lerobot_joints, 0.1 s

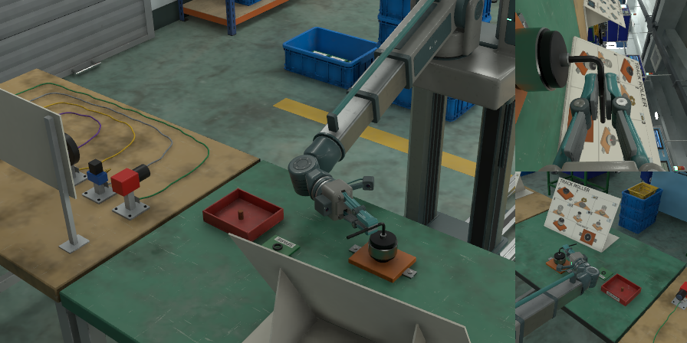R joints -5 77 136 136 96 -67 -14, 833 274 101, 32 95 0, 0 0 100, 6. Torso joints 627. Base. Camera 1977 998 1077, -63 -56 -53, -64 76 -4
{"j1.pos": -4.7, "j2.pos": 76.8, "j3.pos": 135.5, "j4.pos": 135.8, "j5.pos": 95.9, "j6.pos": -67.1, "j7.pos": -14.5, "grip.pos": 6, "t1.pos": 627.1, "forward.pos": 0.0, "left.pos": 0.0, "turn_left.pos": 0.0}

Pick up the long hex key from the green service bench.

{"j1.pos": -4.7, "j2.pos": 76.8, "j3.pos": 135.4, "j4.pos": 135.7, "j5.pos": 95.9, "j6.pos": -67.1, "j7.pos": -14.5, "grip.pos": 21, "t1.pos": 627.1, "forward.pos": -0.1, "left.pos": 0.0, "turn_left.pos": 0.0}
